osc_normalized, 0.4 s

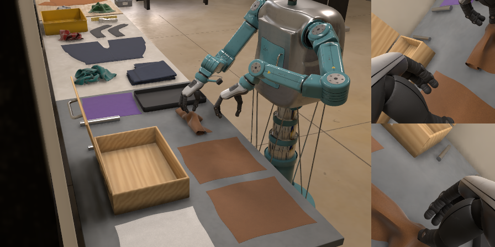R 511 -9 921, 0 0 -100, 100 6 0, 18, tips 15 31 124, 21 63 126, 4 63 125. L 434 220 998, 0 0 -100, -94 33 0, 53, tips 15 -13 124, 21 -81 126, 4 -81 126. Base. Camera 1080 1492 1736, -30 -82 -48, -94 34 0

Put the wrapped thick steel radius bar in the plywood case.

[0.001, -0.048, 0.008, 0.042, 0.001, 0.028, 0.42, -0.001, -0.030, -0.001, 0.000, 0.029, 0.000, 0.000, 0.034, 0.000, 0.076, -0.148, -0.060, -0.042, 0.012, 0.070, -0.22, -0.001, 0.010, 0.000, 0.000, -0.019, 0.000, 0.000, -0.011, 0.000, 0.000, 0.000, 0.000]
